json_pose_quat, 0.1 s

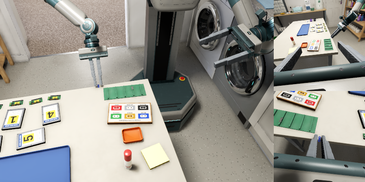R 473 -439 15, 68 7 -73, 10 -100 0, 14. L 579 8 232, 7 -95 -31, -100 -9 4, 128. Camera 1232 -356 736, -69 9 -72, 12 99 1
{"right": {"position": [0.473, -0.439, 0.015], "rotation": [0.020, -0.930, -0.046, -0.365], "gripper": 0.014}, "left": {"position": [0.579, 0.008, 0.232], "rotation": [0.409, 0.605, -0.536, 0.424], "gripper": 0.128}}

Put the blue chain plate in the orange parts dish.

{"right": {"gripper": 0.011}, "left": {"position": [0.579, 0.007, 0.232], "rotation": [0.409, 0.604, -0.536, 0.424]}}
